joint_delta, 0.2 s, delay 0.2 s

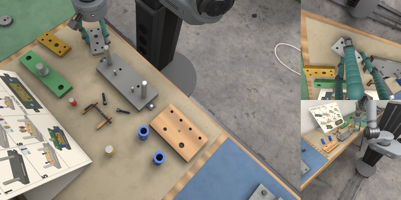R joints 45 87 30 103 -15 55 63, -76 -383 896, 0 0 -100, 50 86 0, 73. Torso joints 717. Base. Camera 405 -645 1564, -24 31 -92, 71 70 5

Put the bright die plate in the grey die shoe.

R500502432512495530351491
